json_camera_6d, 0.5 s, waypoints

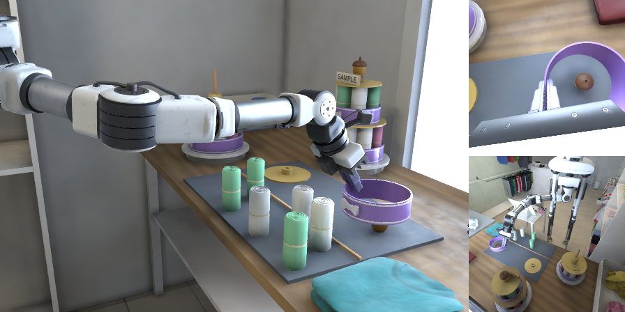R 262 63 994, 48 71 52, 50 26 -82, 4. Base. Camera 449, 0 -95 -31
{"arm": {"position": [0.262, 0.063, 0.994], "rotation": [0.716, -0.659, 0.232, 0.504, 0.257, -0.825], "gripper": 0.004}, "base": [0.000, 0.000, 0.000]}

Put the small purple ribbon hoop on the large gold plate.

{"arm": {"position": [0.169, -0.075, 1.094], "rotation": [0.717, -0.657, 0.234, 0.505, 0.256, -0.824], "gripper": 0.000}, "base": [0.000, 0.000, 0.000]}
